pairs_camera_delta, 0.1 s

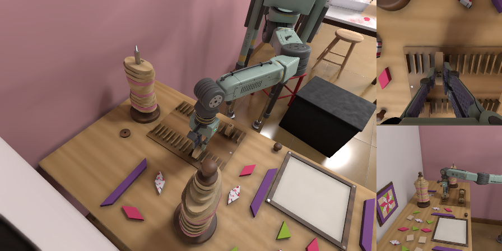R 45 70 761, -5 65 76, -82 -47 34, 15. Base. Camera 695, 6 -65 -76

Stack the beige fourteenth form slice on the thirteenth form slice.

position x=-1 y=-27 z=-24 rotation rx=-0.4 ry=-3.5 rz=+0.3 grip=-7 | base forward=+0 left=+0 turn_left=+0.0
